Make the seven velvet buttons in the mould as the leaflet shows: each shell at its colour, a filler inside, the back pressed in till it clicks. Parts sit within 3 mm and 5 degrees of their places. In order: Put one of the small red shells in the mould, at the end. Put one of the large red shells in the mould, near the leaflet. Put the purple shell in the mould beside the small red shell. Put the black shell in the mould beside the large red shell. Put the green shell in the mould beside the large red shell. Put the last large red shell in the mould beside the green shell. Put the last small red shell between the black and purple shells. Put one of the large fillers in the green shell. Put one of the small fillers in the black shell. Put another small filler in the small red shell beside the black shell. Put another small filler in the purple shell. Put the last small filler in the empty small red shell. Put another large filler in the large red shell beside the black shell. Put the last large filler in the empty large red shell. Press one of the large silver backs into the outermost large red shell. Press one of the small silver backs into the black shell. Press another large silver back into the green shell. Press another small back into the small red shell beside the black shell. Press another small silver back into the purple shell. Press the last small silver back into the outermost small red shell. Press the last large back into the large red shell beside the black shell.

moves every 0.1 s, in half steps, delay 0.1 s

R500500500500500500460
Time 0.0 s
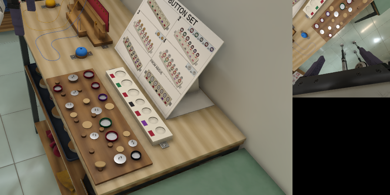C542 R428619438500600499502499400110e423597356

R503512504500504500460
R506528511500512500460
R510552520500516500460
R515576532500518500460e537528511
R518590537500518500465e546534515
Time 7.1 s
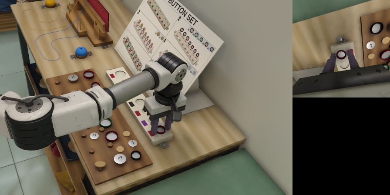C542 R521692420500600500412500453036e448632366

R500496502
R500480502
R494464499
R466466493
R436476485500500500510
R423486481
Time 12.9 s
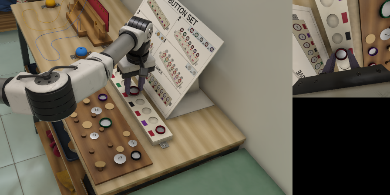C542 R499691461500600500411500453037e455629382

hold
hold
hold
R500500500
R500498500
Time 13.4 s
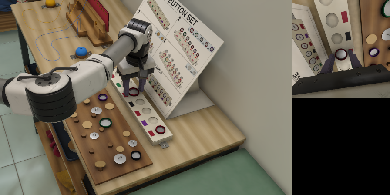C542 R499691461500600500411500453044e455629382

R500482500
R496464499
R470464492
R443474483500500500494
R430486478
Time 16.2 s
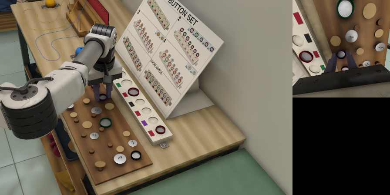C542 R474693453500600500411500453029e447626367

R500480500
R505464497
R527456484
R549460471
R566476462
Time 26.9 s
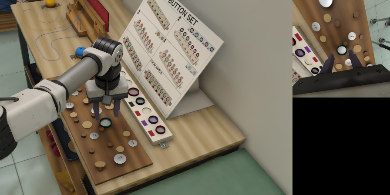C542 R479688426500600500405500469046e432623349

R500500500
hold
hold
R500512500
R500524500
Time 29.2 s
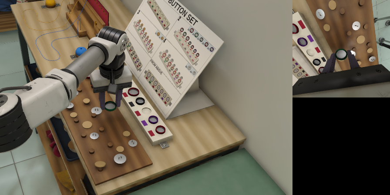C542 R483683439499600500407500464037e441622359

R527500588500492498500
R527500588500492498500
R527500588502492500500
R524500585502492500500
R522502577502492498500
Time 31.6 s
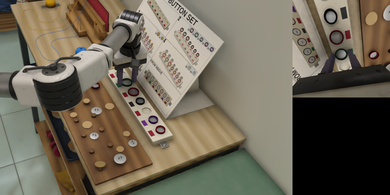C542 R493691473500600500411500454044e457628390

R500498500
R500482500
R494464501
R469464508
R442474516500500500503
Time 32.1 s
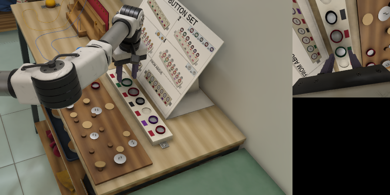C542 R490686473500600500411500454044e456625390

R428486519
R424494520
R422500520
R423502522
R429506521
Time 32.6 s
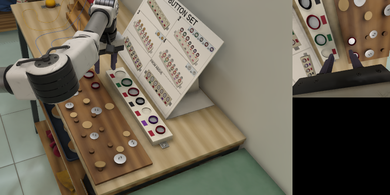C542 R470684479500600500411500454047e455621390

R436512517
R455518511
R475518507
R491512504
hold
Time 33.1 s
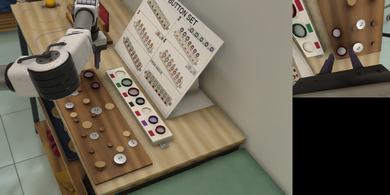C542 R459687482500600500411500454047e455621392

hold
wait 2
R500512500
R500526500
R500528500
R500522500
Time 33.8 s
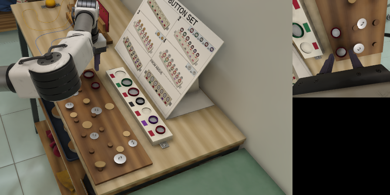C542 R459691482500600500411500454047e456623392

hold
hold
R500500500500500500481
hold
hold
hold
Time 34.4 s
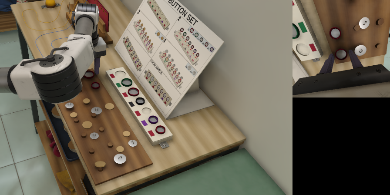C542 R459693482500600500411500454041e456623392

hold
hold
R500498500
R500480500
R506462499
R529456502
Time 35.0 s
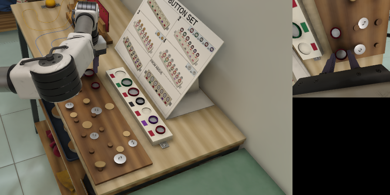C542 R460689482500600500411500454037e455622392

R556460505
R575476507
R583490507
R581500508
R573506507
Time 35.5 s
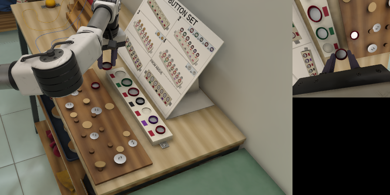C542 R479683483499600500411499454037e456622396

R550510506
R529512502
R515508501
hold
R500500500
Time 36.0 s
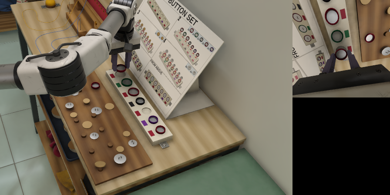C542 R487686484500600500411500454037e457625399

hold
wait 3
R500516500
R500532500
R500532502
R498520502500500500510
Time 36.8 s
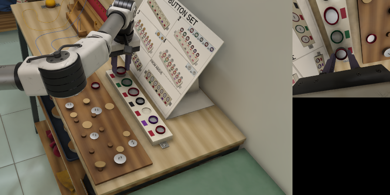C542 R487690484500600500411499454037e458627399

R498508500500500500507
hold
hold
hold
hold
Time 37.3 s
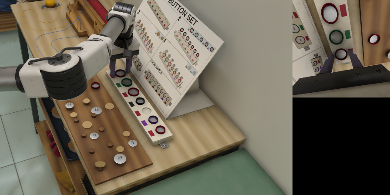C542 R487692484500600500411499454044e458627399

R500496500
R500480500
R497464496
R475464479
R453474461500498500494
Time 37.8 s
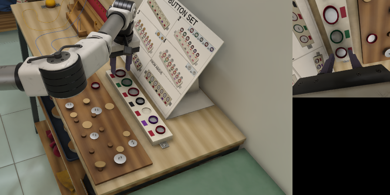C542 R486686484500600500411500454044e457624397

R443486451
R441498451500500500500
R443508453
R448512458
R463516471
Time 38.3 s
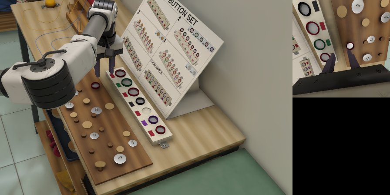C542 R471685471501600500412501453038e452621381

R480518484
R492512493
hold
hold
hold
hold
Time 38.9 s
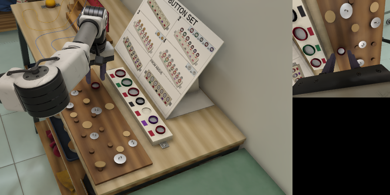C542 R467687468500600500412500453038e451622379

R500514500
R500526500
R500526500
R500520500
R500512500
hold
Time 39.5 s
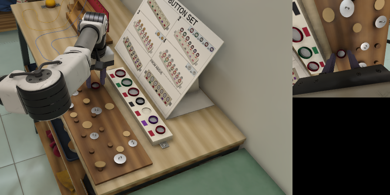C542 R467693468500600500412500453038e452624379

hold
R500500500500500500482
hold
hold
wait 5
R500496500
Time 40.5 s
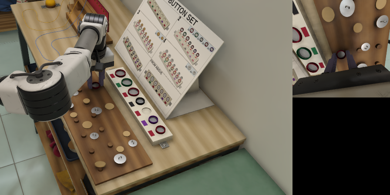C542 R467693468500600500412500453029e452624379

R500480500
R505462497
R528456480
R554460464
R572476454
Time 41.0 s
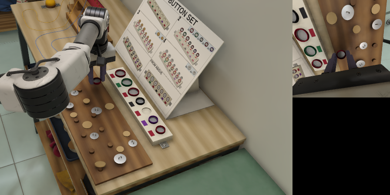C542 R471685465500600500412500453029e450621376

R580492451
R583498448
R583500446
R581500446
R581500448
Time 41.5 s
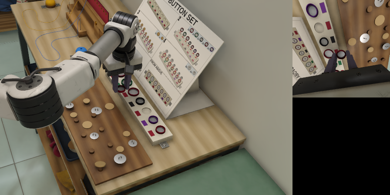C542 R493683451499600500412499453029e449624372

R574502454
R561506461500500498500
R543510473
R525512485
R511508494
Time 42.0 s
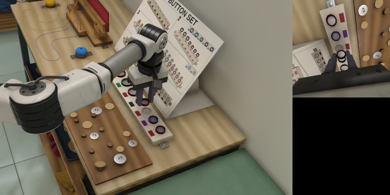C542 R509685441499600500412499453029e450627372

hold
hold
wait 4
R500518500
R500534500
R500532502
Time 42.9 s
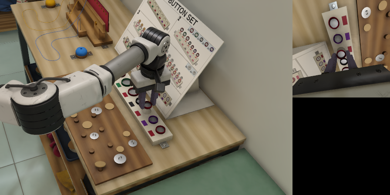C542 R510688440500600500412500453029e451629372

R502518500500500500510
R500508500500500500507
R500502500
hold
hold
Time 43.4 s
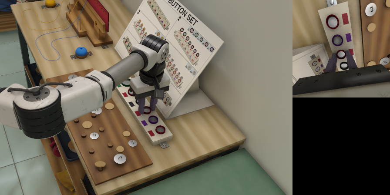C542 R510692440500600500412500453038e451630372

hold
R500496500
R500480500
R493464497
R467464487
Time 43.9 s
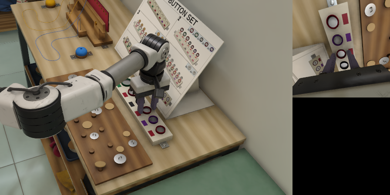C542 R510689440500600500412500453036e450628372

R438472476
R424484469
R418496468
R416502468
R416502468
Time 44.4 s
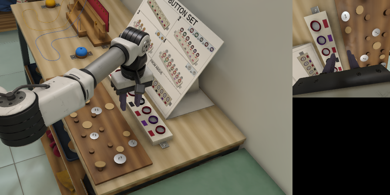C542 R492684433500600500412500453036e440624357

R416500468
R416502468
R422508469
R433514473
R456518483e474496481
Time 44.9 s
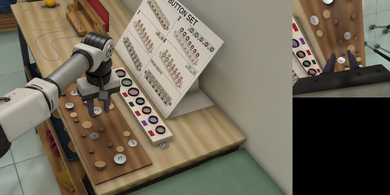C542 R470685425501600500412501453036e427623344

R476518493e488498492
R491512498
hold
hold
hold
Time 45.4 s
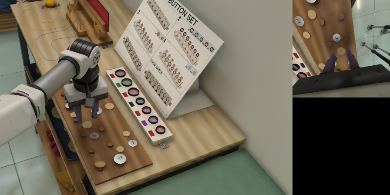C542 R466687423500600500412500453036e425622342

hold
R500518500
R500532500
R500532500
R500522500
R500512500
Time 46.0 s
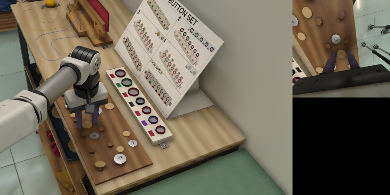C542 R466694423500600500412500453036e426625342

hold
hold
R500500500500500500488
hold
hold
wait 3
